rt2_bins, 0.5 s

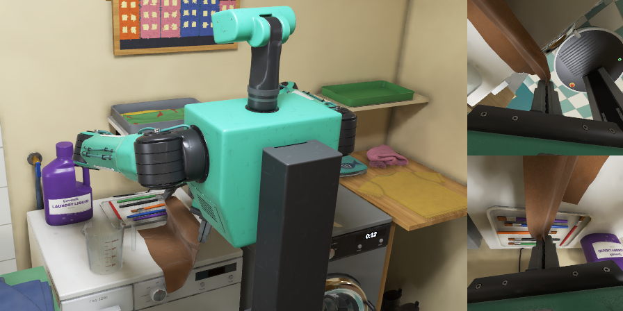R 603 7 127, 52 18 -83, -33 95 0, 2. L 311 15 117, 8 21 -97, -77 -61 -19, 2. Base. Camera -1005 691 991, 80 -47 -38, -49 -87 5

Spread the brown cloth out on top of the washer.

0 129 105 106 129 139 133 243 128 107 108 128 124 128 252 128 128 128
